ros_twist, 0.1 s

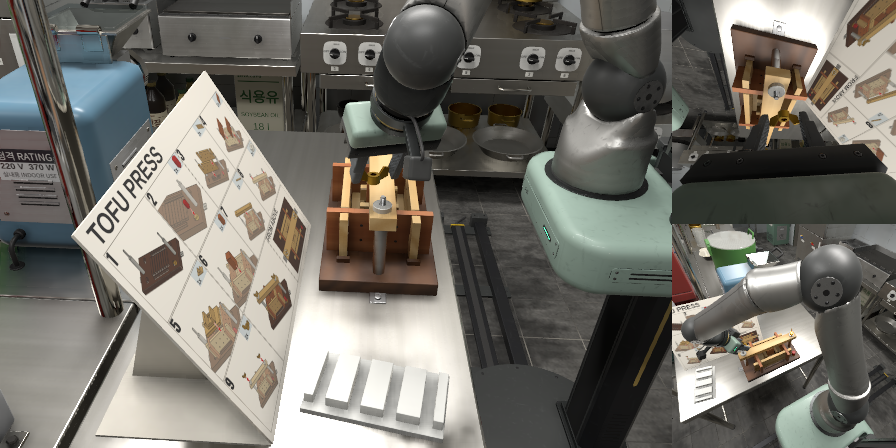R 422 212 181, 16 -49 -86, 95 31 0, 42. Camera 443 861 522, 4 -83 -55, -100 -5 1

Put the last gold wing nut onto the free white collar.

twist: {linear: {x: -0.043, y: 0.050, z: 0.001}, angular: {x: -0.25, y: -0.05, z: -0.05}}
gripper: {position: 0.032}
